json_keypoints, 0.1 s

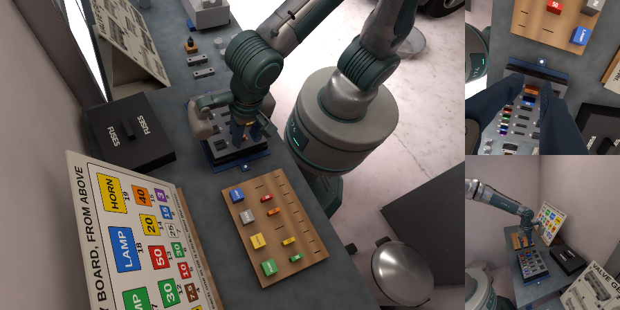R 456 149 955, 1 0 -100, 99 14 1, 34. Camera 602 475 1524, -19 -45 -88, -96 26 7
{"arm": {"points": [454.7, 149.0, 1075.1, 429.0, 145.3, 954.9, 482.2, 152.6, 955.3]}}

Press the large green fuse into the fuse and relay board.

{"arm": {"points": [447.3, 204.6, 1074.7, 421.2, 201.5, 954.6, 474.5, 208.8, 954.9]}}
